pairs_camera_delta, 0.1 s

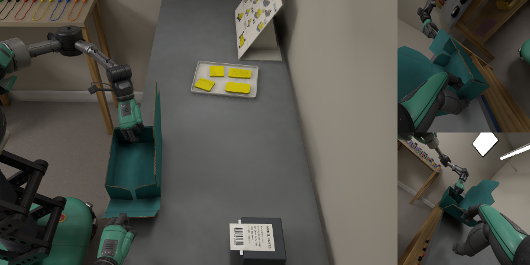R -206 278 973, 13 20 97, 7 -98 19, 60, tips 15 8 125, 23 84 126, 6 81 125, -10 40 66, -21 39 60. L -221 10 1264, 22 59 78, -6 -79 61, 6, tips 14 -38 124, 23 -59 124, 6 -58 123, -10 -44 54, -22 -42 50. Base. Camera 973, -1 -68 -73

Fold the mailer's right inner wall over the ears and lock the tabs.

R: position x=+3 y=-44 z=+18 rotation rx=+0.0 ry=-1.3 rz=-3.6 grip=+2 thumb thumb_x=+0 thumb_y=+0 thumb_z=+0 index index_x=+0 index_y=+2 index_z=-1 middle middle_x=+0 middle_y=+5 middle_z=+1 ring ring_x=+0 ring_y=+0 ring_z=+0 little little_x=+0 little_y=+0 little_z=+0 | L: position x=-1 y=+8 z=+7 rotation rx=-0.1 ry=-0.7 rz=+0.7 grip=-5 thumb thumb_x=+3 thumb_y=-19 thumb_z=-7 index index_x=+0 index_y=+2 index_z=-1 middle middle_x=+0 middle_y=+2 middle_z=-1 ring ring_x=+0 ring_y=+0 ring_z=+1 little little_x=+1 little_y=+0 little_z=+0 | base forward=+0 left=+0 turn_left=+0.1
